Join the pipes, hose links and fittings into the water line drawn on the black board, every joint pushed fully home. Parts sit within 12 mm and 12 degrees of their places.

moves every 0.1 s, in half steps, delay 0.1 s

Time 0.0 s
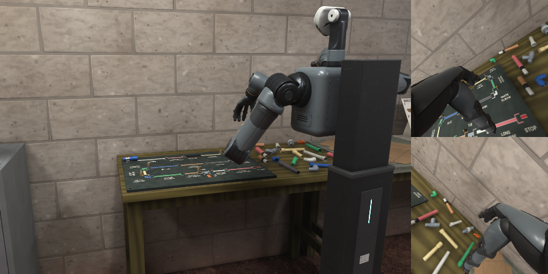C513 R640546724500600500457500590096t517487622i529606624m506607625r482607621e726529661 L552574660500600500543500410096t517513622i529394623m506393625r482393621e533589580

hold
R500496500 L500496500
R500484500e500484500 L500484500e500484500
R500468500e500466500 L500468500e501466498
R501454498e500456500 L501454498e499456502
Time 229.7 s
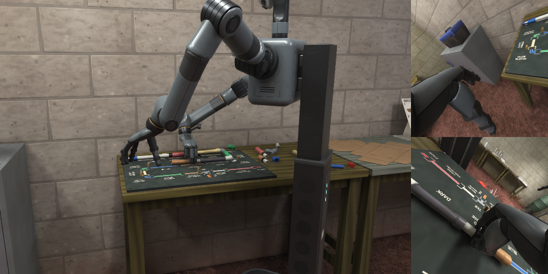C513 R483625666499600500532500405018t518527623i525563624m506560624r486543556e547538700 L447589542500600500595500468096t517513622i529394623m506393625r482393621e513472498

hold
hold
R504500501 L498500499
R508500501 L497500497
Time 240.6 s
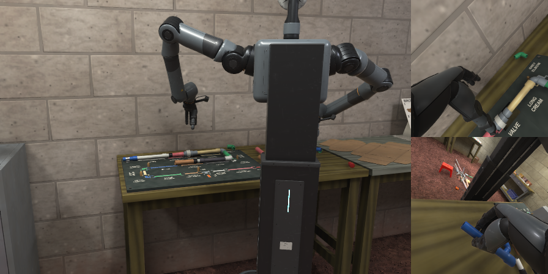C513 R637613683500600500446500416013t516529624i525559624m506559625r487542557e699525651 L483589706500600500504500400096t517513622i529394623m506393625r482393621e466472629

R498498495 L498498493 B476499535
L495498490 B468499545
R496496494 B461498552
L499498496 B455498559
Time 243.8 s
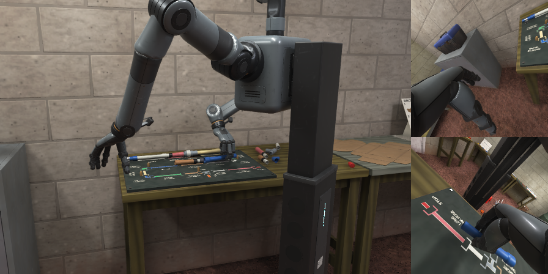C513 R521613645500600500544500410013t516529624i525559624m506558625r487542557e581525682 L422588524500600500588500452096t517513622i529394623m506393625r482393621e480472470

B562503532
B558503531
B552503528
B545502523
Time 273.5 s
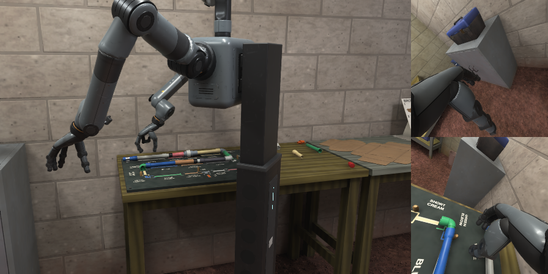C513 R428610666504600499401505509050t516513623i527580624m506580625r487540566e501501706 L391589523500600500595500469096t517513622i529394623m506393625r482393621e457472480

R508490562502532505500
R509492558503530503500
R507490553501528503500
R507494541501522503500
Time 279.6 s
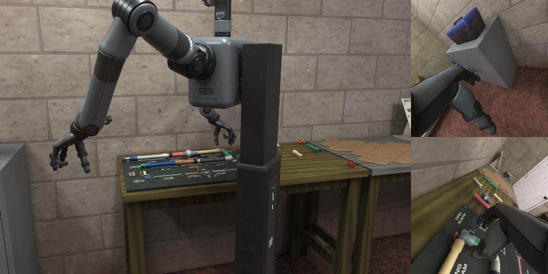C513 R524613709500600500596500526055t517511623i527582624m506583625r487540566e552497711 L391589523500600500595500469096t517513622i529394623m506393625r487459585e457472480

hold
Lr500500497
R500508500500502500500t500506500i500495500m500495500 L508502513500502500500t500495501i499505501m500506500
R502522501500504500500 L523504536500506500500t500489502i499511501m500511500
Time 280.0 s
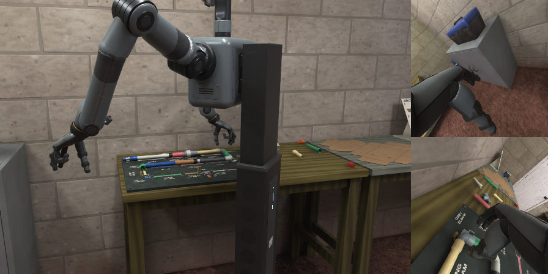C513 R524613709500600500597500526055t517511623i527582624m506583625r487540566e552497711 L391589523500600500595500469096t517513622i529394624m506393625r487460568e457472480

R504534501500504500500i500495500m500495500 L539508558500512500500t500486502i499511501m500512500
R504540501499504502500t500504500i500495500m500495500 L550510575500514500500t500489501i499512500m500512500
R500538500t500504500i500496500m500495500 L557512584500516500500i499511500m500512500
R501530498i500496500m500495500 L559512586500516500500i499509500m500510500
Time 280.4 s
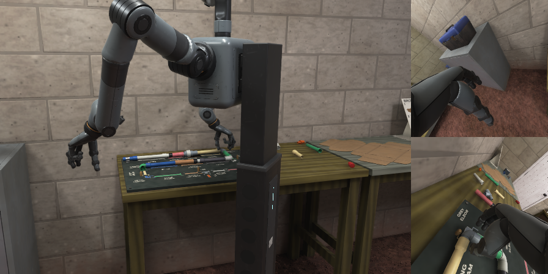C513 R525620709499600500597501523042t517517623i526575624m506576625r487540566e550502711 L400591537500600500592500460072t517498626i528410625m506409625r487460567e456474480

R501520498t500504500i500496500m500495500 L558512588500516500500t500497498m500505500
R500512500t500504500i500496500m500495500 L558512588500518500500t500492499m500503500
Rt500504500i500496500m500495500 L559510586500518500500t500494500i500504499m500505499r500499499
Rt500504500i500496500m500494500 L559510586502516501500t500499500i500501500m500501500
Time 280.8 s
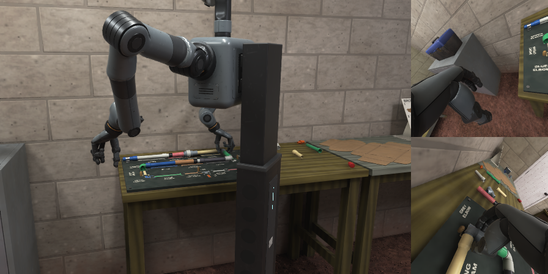C513 R525624709499600500597501523032t517522623i526570624m506569625r487540566e548505711 L413593557500600500586500448059t517492624i527417625m506417625r487460567e451485479

Rt500504500i500496500m500494500 L556512588502516501500t500497500i500501500m500501500
R500502500t500504500i500496500m500499499 L558512588500516500500t500498500i500499500m500498500
Rt501505500i500496500 L558510588500516500500m500499500e472602526
Rt501505500i500496500 L558512588500516500500i500499500e468598537
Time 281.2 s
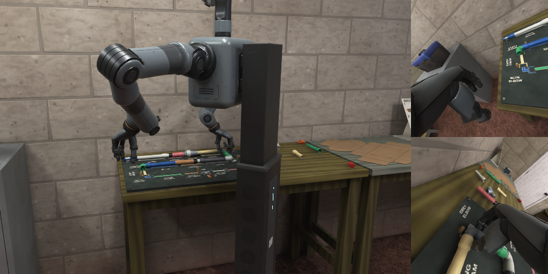C513 R525625709499600500597501523024t516525624i525566624m506566625r487540566e548505711 L426596576500600500579500438055t517489624i527418625m506418624r487459566e446505479

Rt500501500i500501500m500499500 L556512588500516500500e473600548
Rt501512497i500495498m500493498r500500499 L556512588500518500500e478598556
Rt503523492i499488496m500487495r500500497 L558512588502518501500e481592565
Rt504531488i499484495m500484493 L558512588502516501500e482584574
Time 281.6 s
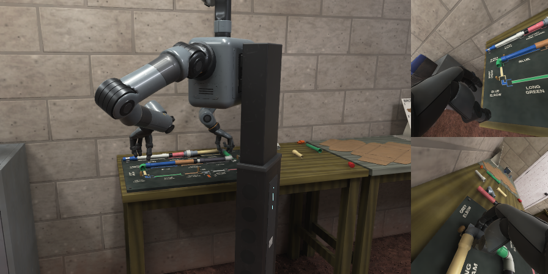C513 R525625709499600500597501523021t516528623i525565624m506566624r487540566e548505711 L439599596500600500570500428056t517489624i527417625m506417624r487459566e440527490

Rt504529488r500500497 L560512589501516498500e485578584
Rt504530488i499484495m500484494r500500497 L558510588501516498500e490568588
Rr500500497 L558510588500516500500e496562590
Rr500500497 L559512586500516500500e499552593
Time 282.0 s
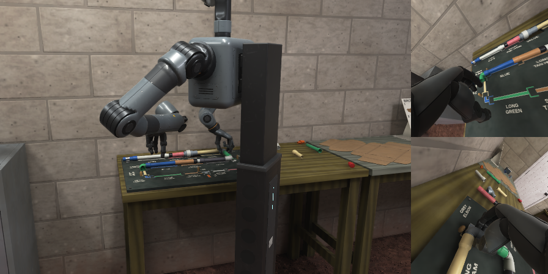C513 R525625709499600500597501523019t516529623i525564624m506565624r487540562e548506711 L451602616500600500560500420056t517489624i527417625m506417624r487459566e437545508

Rt504527490i499486495m500486494r500500497 L560512587503516499500e503544594
R500498500t503521493i499490497m500489496 L558512588503518499500e507536594
Rr500501498 L558512588500518500500e513530596
L559510586500516500500e518522593
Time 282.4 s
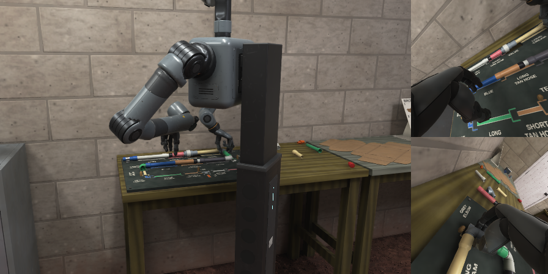C513 R525625709499600500597501523019t516528623i525564624m506565624r487540558e548506711 L464605636500600500549500413056t517489624i527417625m506417624r487459566e437555529

Rr500501499 L560510587503516499500e520516592
L560512589503518499500
Rr500501499 L555512583501516498500
L552512580501514498500
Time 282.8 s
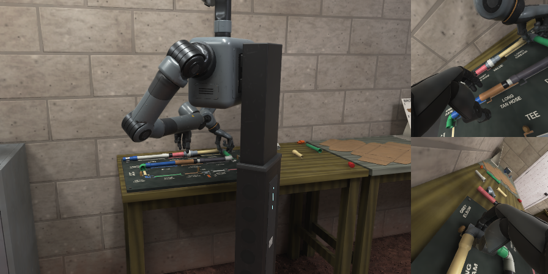C513 R525625709499600500597501523019t516528623i525564624m506565624r487542557e548506711 L477607655500600499537500407056t517489624i527417625m506417624r487459566e442559551

L543518564503512499500
L528526542502508501500e518498538
L512524519502504501500
Rt504523492i499488496m500488495r500501500 L504516508
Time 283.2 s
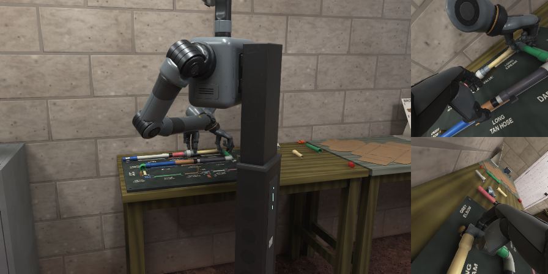C513 R525625709499600500597501523019t516528623i525564624m506565624r486542557e548506711 L485612668499600500530500405056t517489624i527417625m506417624r487459566e448559565

L501508503
hold
Rt504524492m500487495
Rt504527490i499486495m500486494
Rt505530488i499485494m500485493
hold
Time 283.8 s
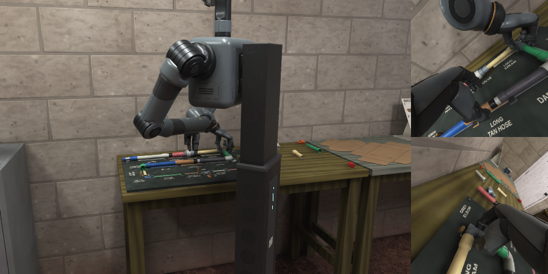C513 R525625709499600500597501523019t516529623i525563624m506565624r486543556e548506711 L486614668500600500530500404056t517489624i527417625m506417624r487459566e449559566

Ri499485495
R500498500m500485494 L503508499500502500500t500495500i500505500m500505500
L503524497
L503538497500502500500t500495500i500505500m500505500
L505544498t500499500i500501500m500501500
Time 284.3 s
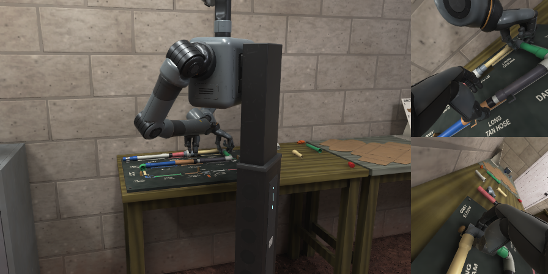C513 R525625709499600500597501523019t516529623i525563624m506565624r486543556e548506711 L486617668500600500529500404048t517485624i526421625m506421624r487459566e450560565

L503540499501502498500t500493499i500504499m500503499r500500499
L501532498t500499500i500502500m500501500r500501500
L501522498500500500500t500496500i500503500m500503500
L502514501t500501501i500500501m500500501r500500501
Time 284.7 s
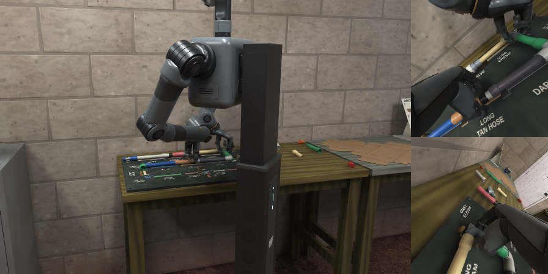C513 R525625709499600500597501523019t516529623i525563624m506565624r486543556e548506711 L487625668500600500527500404041t517482623i526424624m506424624r487460566e452562565

L502508501t500501500
L500508500i500499500
L498506499
hold
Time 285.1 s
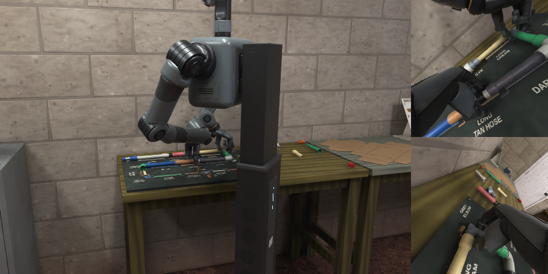C513 R525625709499600500597501523019t516529623i525563624m506565624r486543556e548506711 L487627668500600500528500404042t517482624i526424625m506424625r487460567e453562565

hold
L500504500
L500506500t499500500
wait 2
L501500498t500495500i500505500m500505500
L501494498e491496501
Lt500495500i500505500m500505500
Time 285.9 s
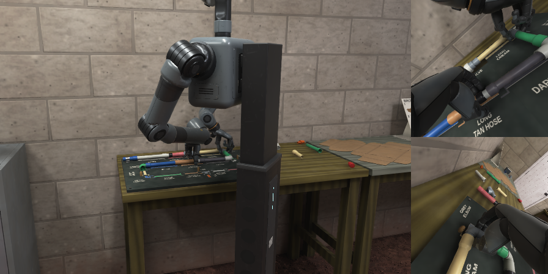C513 R525625709499600500597501523019t516529623i525563624m506565624r486543556e548506711 L487627668500600500528500404037t517480623i526427625m506427625r487460567e453562565

L498496499t500496500i500505500m500505500
Lt500496500i500505500m500505500
Lt500496500i500505500m500505500
Lt500496500i500505500m500505500
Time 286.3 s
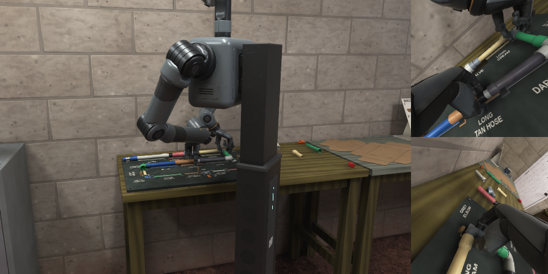C513 R525625709499600500597501523019t516529623i525563624m506565624r486543556e548506711 L487627668500600500528500404026t517475624i525433625m506433625r487460567e452562565

Lt500496500i500505500m500505500
Lt500501500i500501500m500501500
Lt501488497i500505498m500505497r500500499
Lt503476492i499511496m500510495r500500497
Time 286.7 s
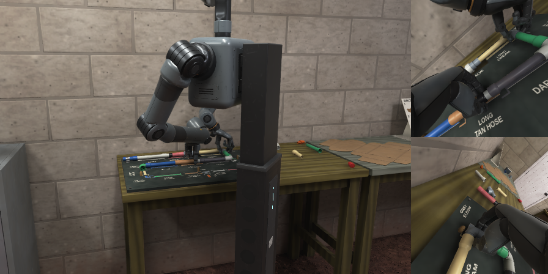C513 R525625709499600500597501523019t516529623i525563624m506565624r486543556e548506711 L487627668500600500528500404022t517475624i525436625m506436625r487460567e452562565

Lt504468487i499515494m500514493
Li499515495r500500497
Lt503470488i499516495m500514494r500500497
Lr500500497
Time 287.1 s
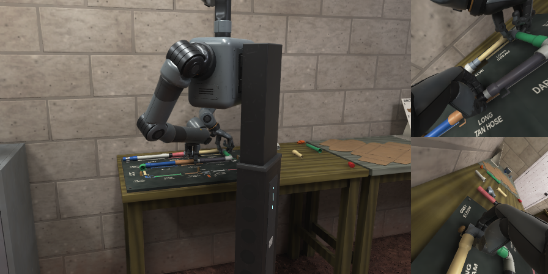C513 R525625709499600500597501523019t516529623i525563624m506565624r486543556e548506711 L487627668500600500528500404018t517471623i525436624m506437624r487460563e452562565

Lm500515494r500500497
hold
R498498499 Lr500499497
R496500499e491500501 L504500501
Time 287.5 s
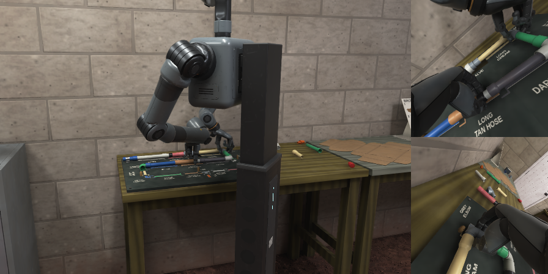C513 R525625709499600500597501523019t516529623i525563624m506565624r486543556e548506711 L487627668500600500528500404018t516471623i525437625m506437624r487459560e452562565

R492502497 L514500503500494500500
R487502495 L524498504500490500500t505470488r500499498
R479506495 L532498505501492498500
R471510492t505527490i499483494m500483493 L536498506501494498500
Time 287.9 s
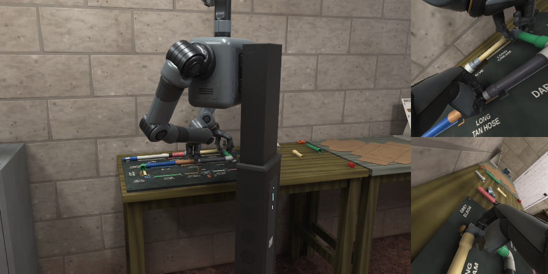C513 R524625709500600500597500523019t516531623i525565625m506567625r486543556e546506712 L488627668499600500533500406018t514471623i525437625m506436625r487458557e454562566

R474508491i498480493m500480492
Rt503525490i498481494m500480493 L527498507
hold
hold
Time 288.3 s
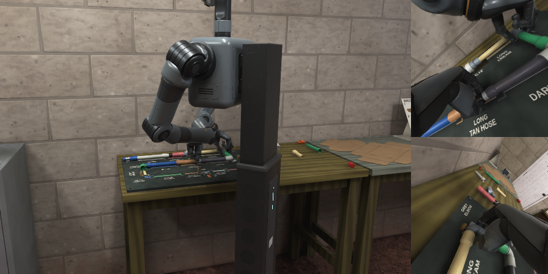C513 R523626709501600501597498523018t517535622i526569625m506570626r486543556e545507712 L489627668498600499536500407018t512471623i525437624m506437625r486458556e457563567

R489504496 L504498501502512494500
R498502499 L484498498501518496500
R502498501499500504500 L484498498503512499500
R506494500 L490500499t504470488r500499500
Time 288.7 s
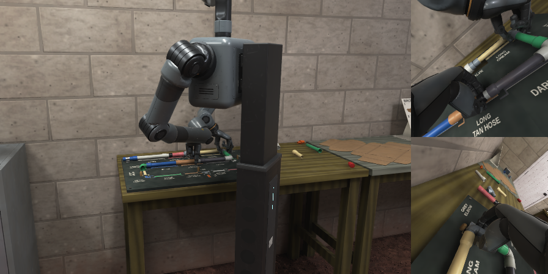C513 R524625709500600500597500523018t517534622i525567625m506569626r486543556e545507712 L487627668500600500529500404018t516472623i525437625m506437624r486458556e454562565

R504494499t504527488i499483495m500483493
R502496501 L492500497
Rt505530487i499485495m500485493 Lt502470488
hold
L494500498t501477492i499512496m500511495
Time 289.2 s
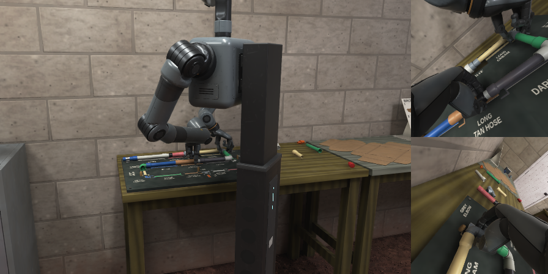C513 R524625709499600500597501523018t516531623i525566625m506567625r486543556e547506712 L487627668500600501528501404018t516471623i525437625m506437624r486457556e453562565

L498500499t501492498i500504499m500504499
L503500499t501500500i500499500m500499500
L503500499t501501500i500499500m500499500
Lt500501500i500498500m500498500
Lt500502500i500498500m500498500
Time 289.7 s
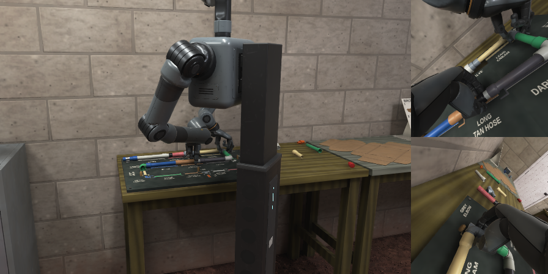C513 R524625709499600500597501523018t516532623i525566625m506567625r486543556e546506712 L487627668500600501528501404022t516474623i525435625m506435625r486457556e453562565

L500496500t500505500i501494500m500494500r500501502
L494474498500496500500t501510500i501490500m500490500r500501505
L486454493500490500500t501513500i501486500m500486500r500501505e483492494
L472452488500480500500t501511500i501488499m500488499r500501505
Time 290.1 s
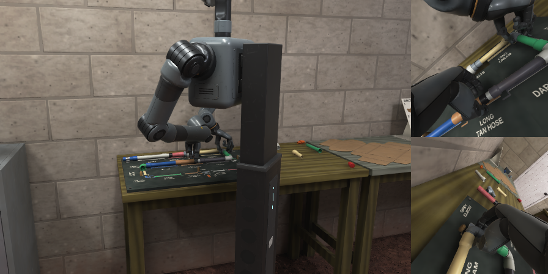C513 R524625709499600500597501523018t516532623i525566625m506567625r486543556e546506712 L487623668500600501530501405038t516481623i526426625m506427625r487458560e453562565

L459462483498470499500r500501505
L452476479498466499500i500497500m500497500r500501504
L452486479500466500500r500501503
L452494479500464500500
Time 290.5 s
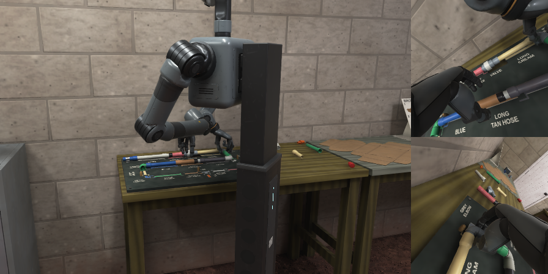C513 R524625709499600500597501523018t516531623i525566625m506567625r486543556e546506712 L478615664500600500550500414056t517490623i527417625m506417624r487459566e451562561

L452500481499464502500
L452500481499464502500e505506491
L452500479498464499500
L452500479498464499500
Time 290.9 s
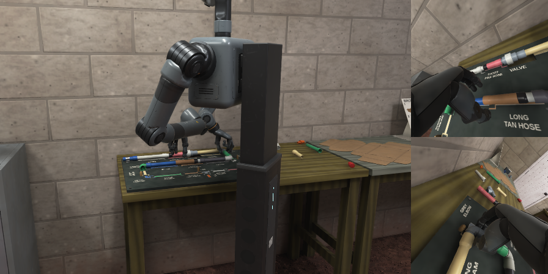C513 R524625709499600500597501523018t516531623i525566625m506567625r486543556e546506712 L467615660500600501572500431057t517490623i527417625m506417625r487460567e453564557

L454502480499464502500
L454500480499466502500
L452500479500466500500
L452500479500464500500
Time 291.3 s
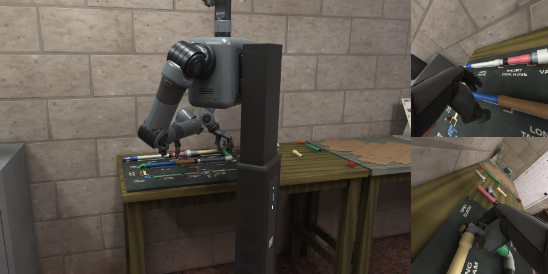C513 R524625709499600500597501523018t516531623i525566625m506567625r486543556e546506712 L457615655500600500588500453057t517490623i527417625m506417625r487460567e455566555

L452500479498464499500e505502504
Rt506531486i499486496m500485495 L454500481498464499500e502500505
L452500481499464502500
L454500480499466502500
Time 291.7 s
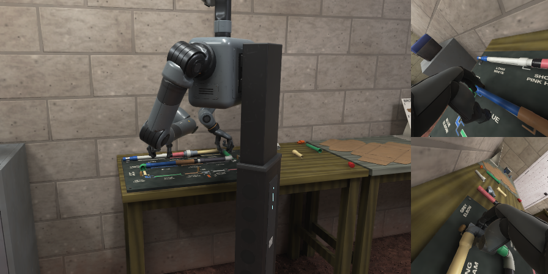C513 R524625709499600500597501523018t517532623i525566625m506567626r486543556e546506712 L446615651501600500598499479057t517490623i527417625m506417625r487460567e456567555

L454500480500466500500
L454500481500464500500
L454500480497464501500
L456500480500466500500
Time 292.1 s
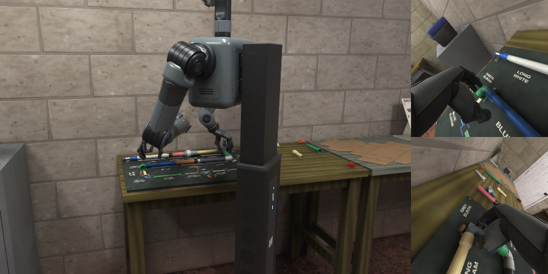C513 R524625709499600500597500523018t517532623i525566625m506567626r486543556e546506712 L436615646500600500600500506057t517490623i527417625m506417625r487460567e458567557

L459500483500470500500
L467500486499476502500
L478498490499484502500e493494508
L489498496500490500500
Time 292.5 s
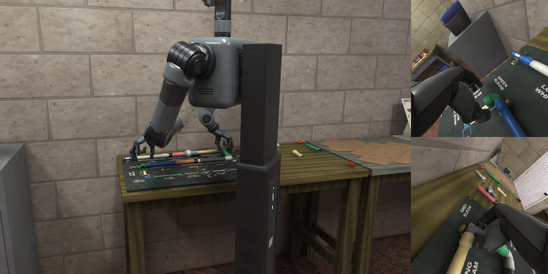C513 R524625709500600500597500523018t517532623i525566625m506568626r486543556e546506712 L427615643500600500596500527057t517490623i527417625m506417625r487460567e459567559

L494500498
L498500499500498500500
hold
hold
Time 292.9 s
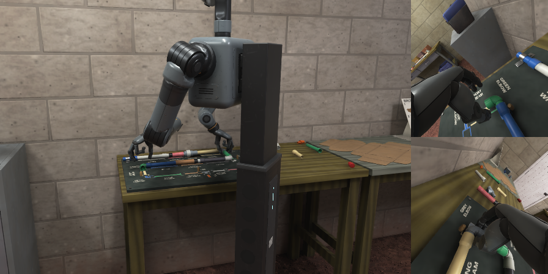C513 R524625709500600500597500523018t517532623i525566625m506568626r486543556e546506712 L426615642500600500595500530057t517490623i527417625m506417625r487460567e458566560

L497514501500502500500t500494500i500505500m500505500
L497528503499504502500
L499536504499504502500t500495500i500505500m500505500
L499538502t500496500i500505500m500505500
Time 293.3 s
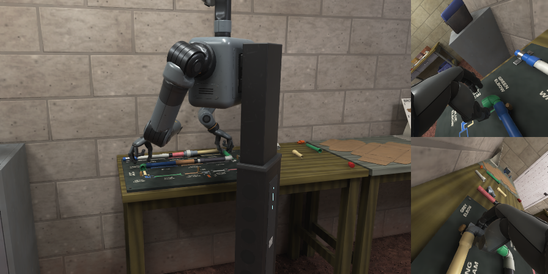C513 R524625709500600500597500523018t517532623i525566625m506568626r486543556e546506712 L426619643499600500596501529048t517485623i526421625m506421625r487460567e458566560

L500534500t500496500i500505500m500505500
L500524500i499505500m500505500
L500516500t500497500i499506500m500505500
L501508498t500497500i499506500m500505500
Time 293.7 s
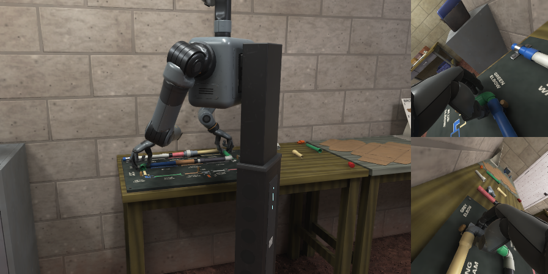C513 R524625709500600500597500523018t517532623i525566625m506568626r486543556e546506712 L425625643499600500596501528038t517481623i526427625m506427625r487460567e459566561

Lt500496500i499506500m500505500
L500500500t500496500i499506500m500505500
Lt500496500i499506500m500505500
Lt500496500i499506500m500505500
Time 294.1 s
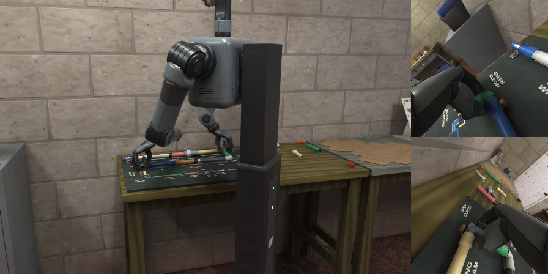C513 R524625709500600500597500523018t517532623i525566625m506568626r486543556e546506712 L425626643499600500596501528027t517477623i525435625m506434625r487460567e460566561

Lt500496500i499506500m500505500
Lt500501500i500501499m500506500
Lt501493498i500505498m500503498
Lt502480495i499510497m500507496r500500498
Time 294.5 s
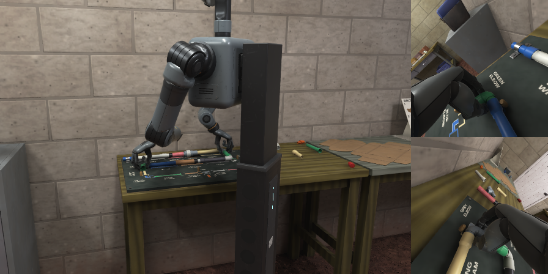C513 R524625709500600500597500523018t517532623i525566625m506568626r486543556e546506712 L425626643499600500596501528023t517478624i525438625m506439625r487460567e460566561

Lt503468490i499515495m500511494r500500497
Lt504467488i499516494m500513494r500500497
Lt504467488i499518493m500515493r500500497
Lt504468488r500500497
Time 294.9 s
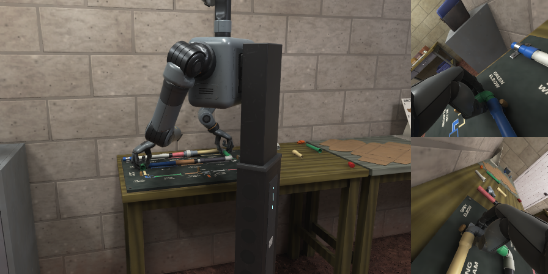C513 R524625709500600500597500523018t517532623i525566625m506568626r486543556e546506712 L425626643499600500596501528018t517474623i525439625m506439624r487460563e460566561

L501500498r500500497
R502498501 L503502497504500501500r500500497
L506504494508504503500
R498500499 L515506495506516502500r500499497
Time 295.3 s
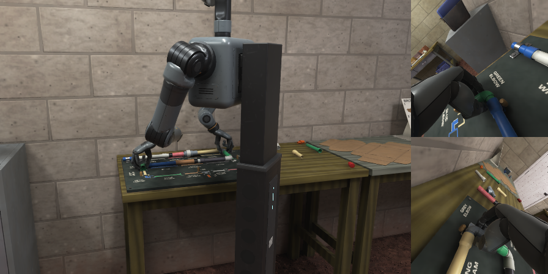C513 R524625709500600500597500523018t517532623i525566625m506567626r486543556e546506712 L426626643499600502596501528018t517474623i525439625m506439624r487460560e460567560

R491504497 L522504497502526501500
R480506495t505531485m500485494 L533506503501524498500
R473508493 L542506508501518498500t502471489i498521492r500499499
R475508493t504527487i499482495m500481493 L536506511
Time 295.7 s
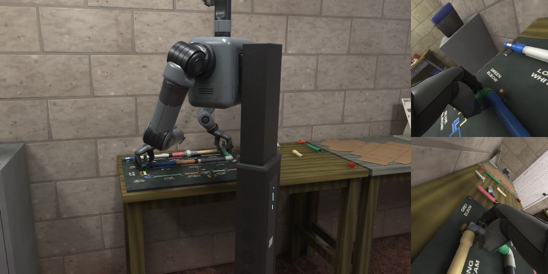C513 R523625709501600501597499523018t518536621i526570626m506571627r486543556e545507712 L429627642497600503599502514017t520469622i525434626m506436625r487459557e459568554

Rt503524488i498478494m500478492
Rt502520490i498474492m500478491
hold
hold
L526506511e501500504
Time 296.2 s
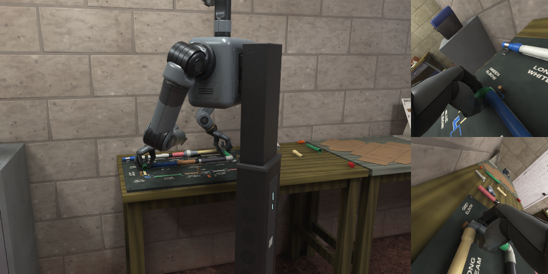C513 R522626708501600501597499523015t519540620i526572626m506571627r486543556e544508712 L430627642496600503599503512017t519467622i525432626m506434625r487458557e460568554

L528506512
hold
Rt502519491i498475493
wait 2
R491500497 L511504510500494494500
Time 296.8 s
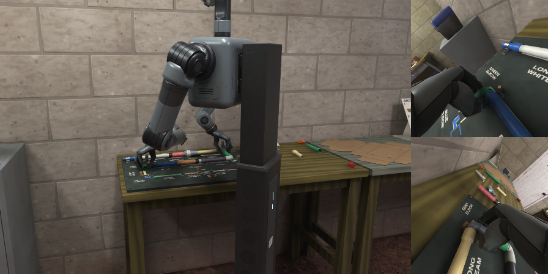C513 R522626708501600501597499523015t519540620i526572626m506571626r486543556e544508712 L431627642496600503599504512017t519466622i525431627m506433626r487458557e459568554

R497496497 L497502509498484493500
R501492498 L483498507496480492500
R504490499 L478496503496480494500t502474489i498522492r500499500
R503490499t501523489i498480494m500483493 L482496498499486497500t503471488i498519493m500517493
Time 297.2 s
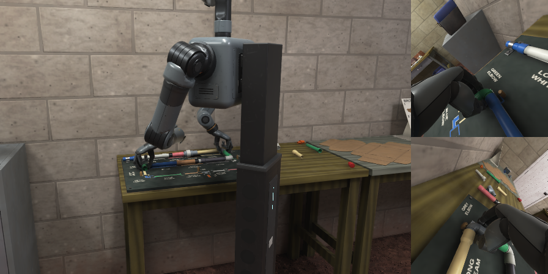C513 R523626709500600500597500523015t518537621i526569626m506568626r486543556e545507712 L428627643499600501598501522018t518470623i525436626m506436625r487458557e460567558

Lt505470488i499516494m500514494
hold
R497492501 L494500494
hold
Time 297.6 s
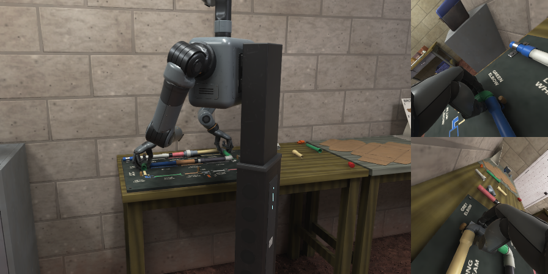C513 R523625708499600500597501523016t518535621i525568626m506567626r486543556e546506712 L427626643500600500596500527018t516473623i525439625m506438625r486457557e460567560

Lt506468488i499515495
Rt501520492i499487496m500488495 Lt505475492i499511497m500510496
R499492502t500507498i500495499m500496499 L501498496t501491498i500504499m500504499
Rt500499500i500501500m500501500 L507498498t500501500i500499500m500499500
R502492501t500499500i500501500 Lt500501500
